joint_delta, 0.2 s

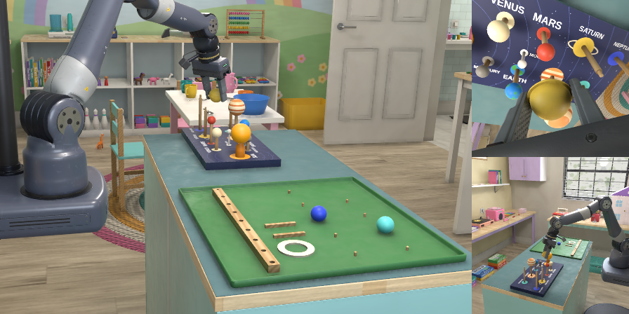R joints -38 39 66 -1 58 1, 528 361 172, 24 17 -96, -60 80 0, 47. Torso joints 447. Base. Camera 104 -1400 523, 26 92 -29, 97 -26 3

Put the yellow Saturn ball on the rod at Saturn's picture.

R467533444512525459490 B500500500
